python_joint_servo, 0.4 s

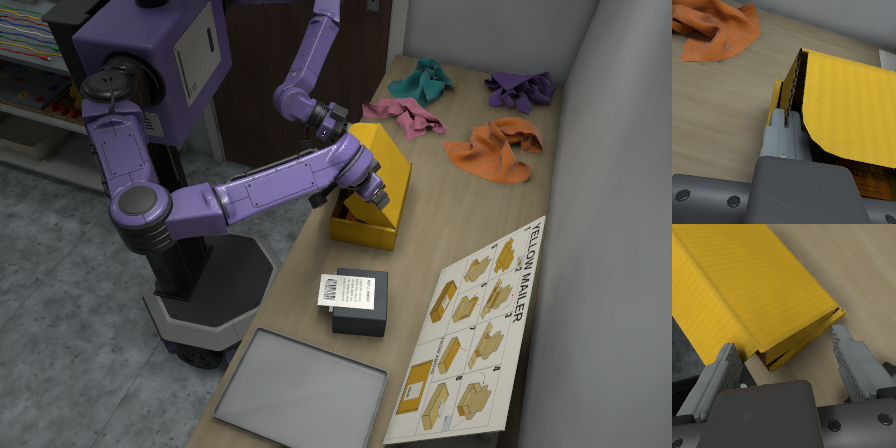R joints 83 59 97 99 -50 -77 3, 545 -177 1005, 12 53 -84, 83 -52 -21, 86. L joints 90 27 59 122 -138 -106 152, 508 52 935, 91 -1 -41, 0 -100 3, 2. Torso joints 773. Base. Camera 634 -915 1766, -13 63 -76, 98 22 1
right.servo_j([1.455, 1.029, 1.690, 1.729, -0.873, -1.352, 0.047])
right.gripper.move(0.086)
left.servo_j([1.574, 0.463, 1.034, 2.135, -2.413, -1.844, 2.657])
left.gripper.move(0.002)
torso.move(0.773)
base.move(0.000, 0.000, 0.000)

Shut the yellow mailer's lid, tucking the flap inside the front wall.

right.servo_j([1.498, 0.618, 1.655, 1.310, -0.438, -1.798, -0.154])
left.servo_j([1.571, 0.462, 1.034, 2.135, -2.418, -1.850, 2.663])
left.gripper.move(0.000)
